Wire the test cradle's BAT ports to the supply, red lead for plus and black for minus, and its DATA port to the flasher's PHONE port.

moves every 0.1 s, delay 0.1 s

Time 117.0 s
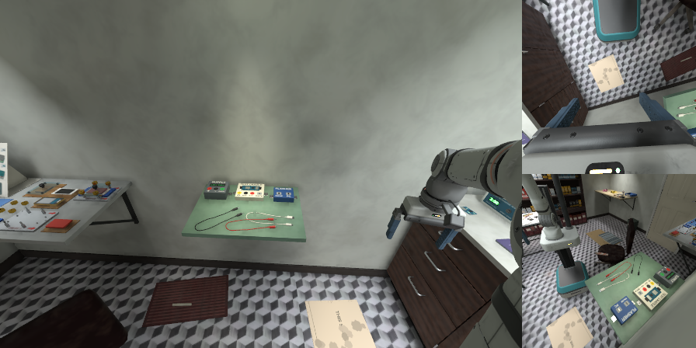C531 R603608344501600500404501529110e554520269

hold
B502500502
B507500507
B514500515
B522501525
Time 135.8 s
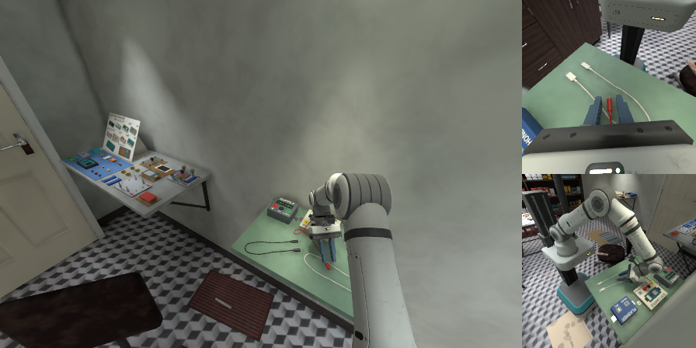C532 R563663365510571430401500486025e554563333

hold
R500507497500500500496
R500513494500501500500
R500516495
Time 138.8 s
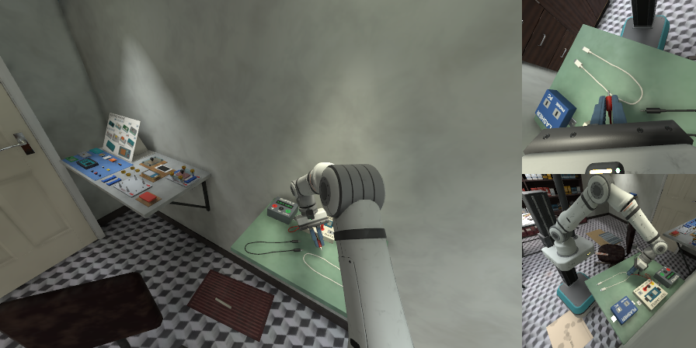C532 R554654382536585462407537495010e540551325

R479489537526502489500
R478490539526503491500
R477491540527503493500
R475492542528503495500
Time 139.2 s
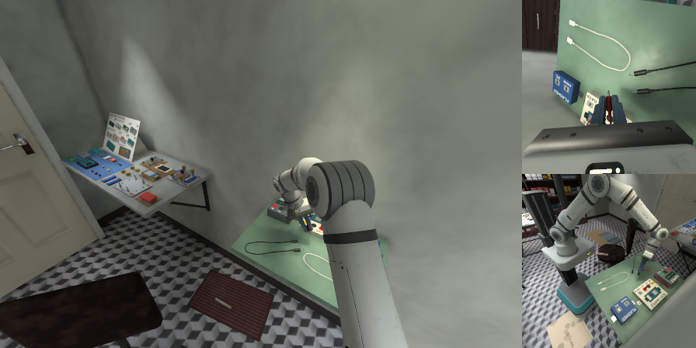C532 R545649397549587492414550514010e533549322

R474493542528503498500
R473494544529503501500
R472496545529503503500
R470497545528503506500
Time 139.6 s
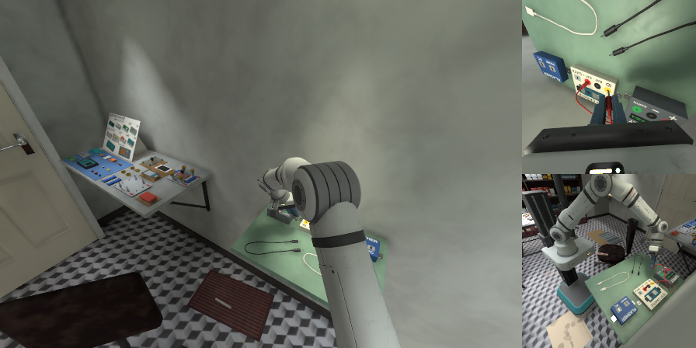C532 R533645414551582524417541537010e527550321

R470498545527503508500
R472501543526503510500
R474503539523502512500
R480507529517501510500
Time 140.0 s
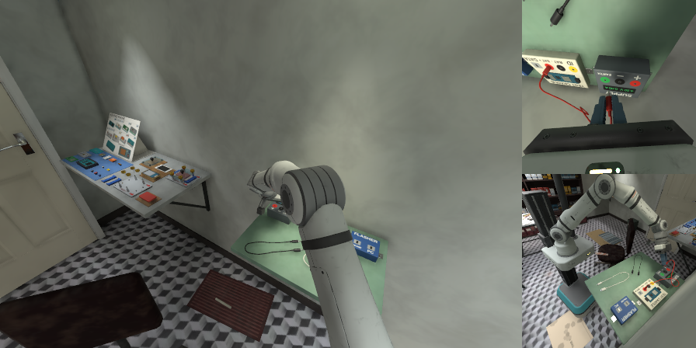C532 R521644432544574551416515552010e523555324

R487509521511501508500
R495512511506501504500
R500512504
R502509500
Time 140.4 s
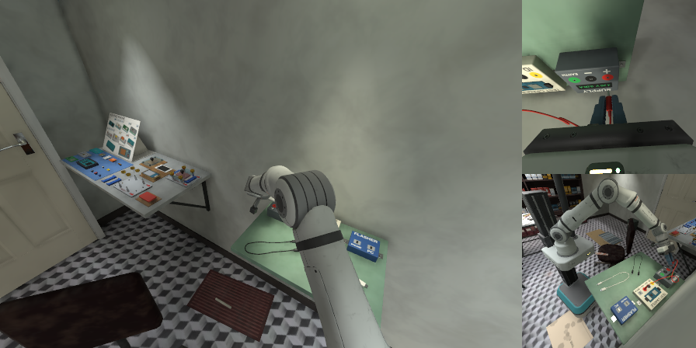C532 R515647439538570561416499554010e521558326

R502506500
R502504500
hold
hold
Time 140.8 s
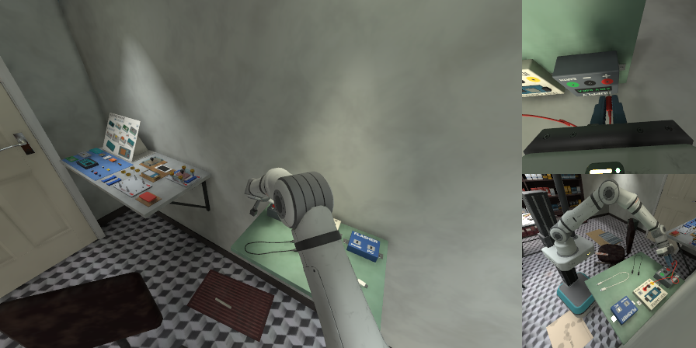C532 R515649439538570561416499554010e521559327

hold
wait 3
R501500501
hold
hold
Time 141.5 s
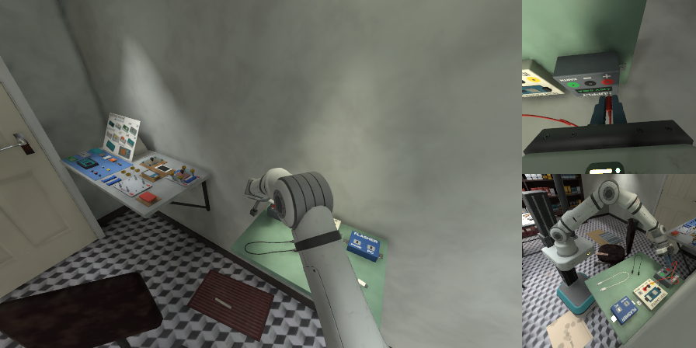C532 R515649439538570561416500554010e521559327

R502502500
hold
R502504500
R501506501
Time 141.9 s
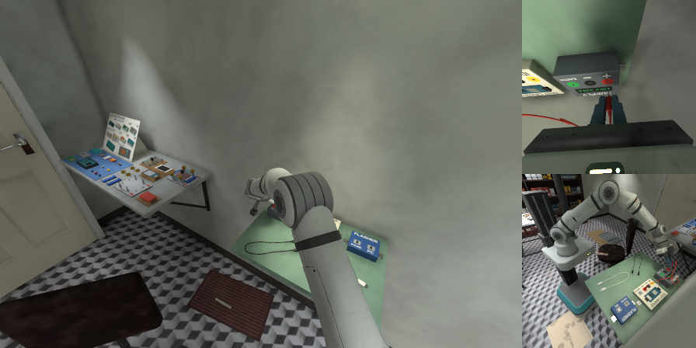C532 R516649439538570561416499554010e521559327

R501508501499500500500
R501508500
R501507500
R501507500
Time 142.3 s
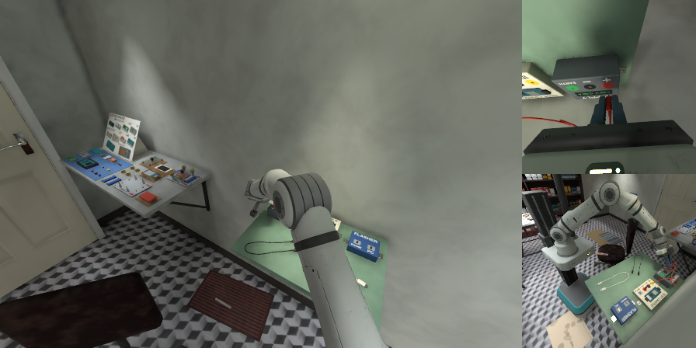C532 R515652439538570560416500554010e521560328

R501507501
R502508500
R502508500
R502507500
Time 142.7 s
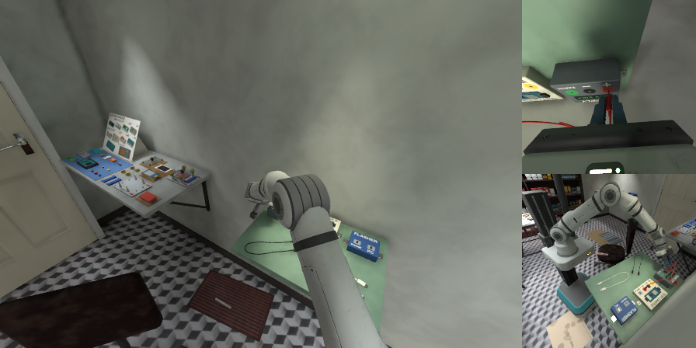C532 R516654439538570560416500554010e521561329

R501508501
R501508501
R501509501
R501510502
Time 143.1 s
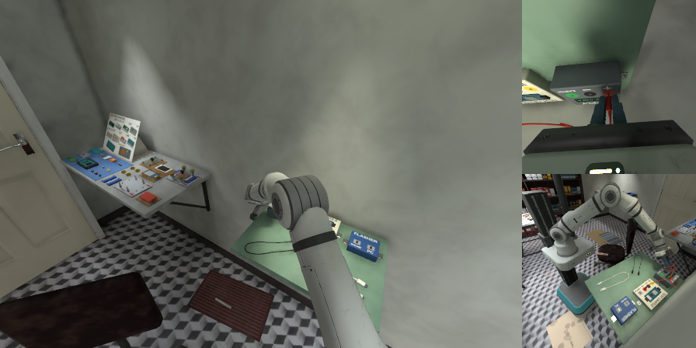C532 R515656439538570560416500554010e520562329

R502510502
R502512502
R502514503
R502515503
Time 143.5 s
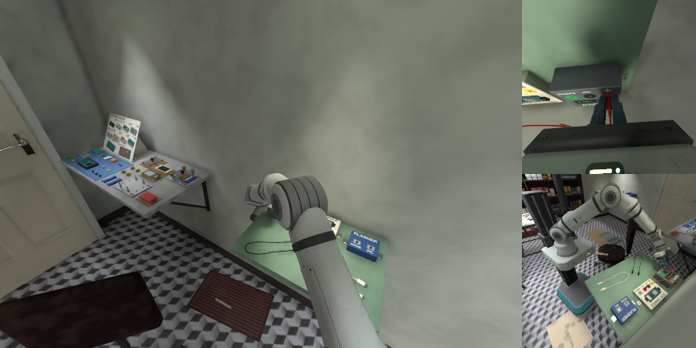C531 R515656439539569561416500554010e520563331

R502516503
R502516503
R503518504
R501504502499500500500
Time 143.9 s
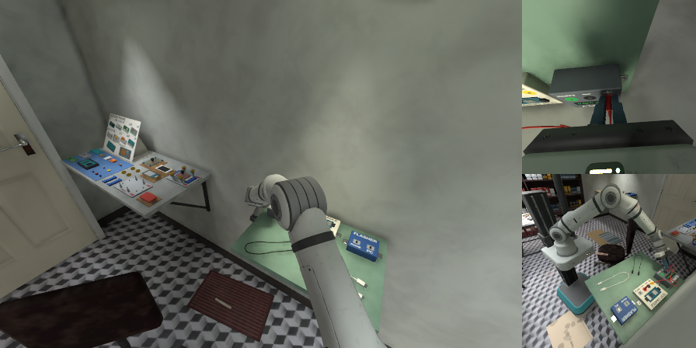C531 R515657440539569561416500554010e520564332

hold
hold
hold
hold
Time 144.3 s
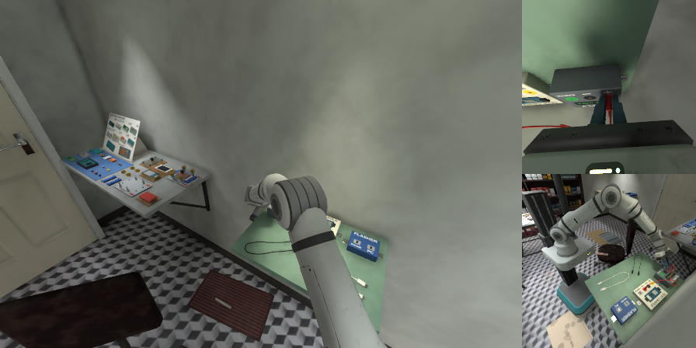C532 R515657439539570560416500554010e520563330

hold
R501502502
R502500502499499500500
hold
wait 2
